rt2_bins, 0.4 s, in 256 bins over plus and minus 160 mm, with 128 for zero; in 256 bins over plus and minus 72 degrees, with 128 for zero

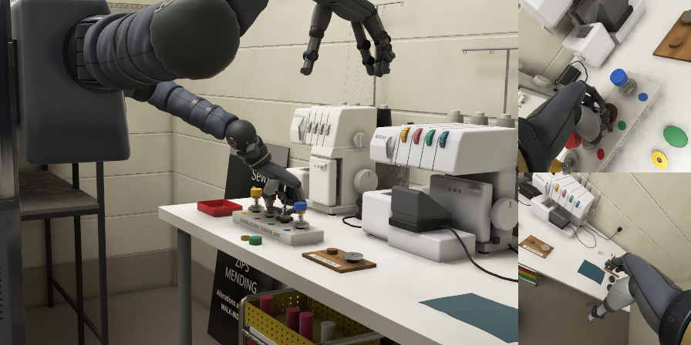R 380 -363 1138, 0 0 -100, 100 0 0, 96, tips 15 -12 123, 21 106 124, 4 106 125, -13 107 122, -28 104 102. L 566 181 786, 0 0 -100, -95 32 0, 2, tips 18 -34 106, 19 -58 108, 6 -43 68, -10 -40 61, -21 -40 55. Base. Camera -169 -1252 1134, 42 90 -15, 91 -42 1

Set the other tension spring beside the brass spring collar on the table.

0 128 128 128 128 128 128 0 128 128 128 128 128 128 128 128 128 128 128 128 128 128 128 128 128 135 128 128 128 255 128 128 128 128 128 128 128 128 126 128 128 127 128 127 126 128 128 128
